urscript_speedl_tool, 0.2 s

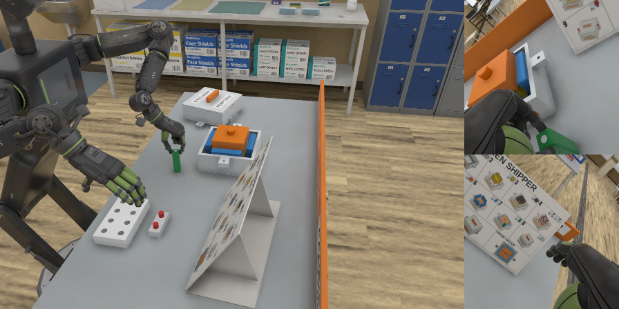R -285 568 666, 0 100 0, 98 0 -20, 96, tips 15 -25 116, 21 118 116, 4 119 118, -12 119 114, -28 112 97. L -222 770 1149, 0 100 -1, -100 0 3, 9, tips 15 -30 124, 16 -65 125, 6 -44 69, -10 -40 61, -21 -40 55. Base. Camera 865, -1 57 82, 100 1 0

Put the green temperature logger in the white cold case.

speedl(in_tool([0.000, 0.000, 0.000, 0.00, 0.00, 0.00]), a=5) # right
rq_move(0) # right
set_thumb([0.000, 0.000, 0.000]) # right
set_index([0.000, 0.000, 0.000]) # right
set_middle([0.000, 0.000, 0.000]) # right
set_ring([0.000, 0.000, 0.000]) # right
set_little([0.000, 0.000, 0.000]) # right
speedl(in_tool([0.000, 0.000, 0.000, 0.00, 0.00, 0.00]), a=5) # left
rq_move(255) # left
set_thumb([0.000, 0.000, 0.000]) # left
set_index([0.000, 0.000, 0.000]) # left
set_middle([0.000, 0.000, -0.013]) # left
set_ring([0.000, 0.000, -0.007]) # left
set_little([0.000, -0.003, -0.007]) # left
set_base([0.000, 0.000, 0.00])
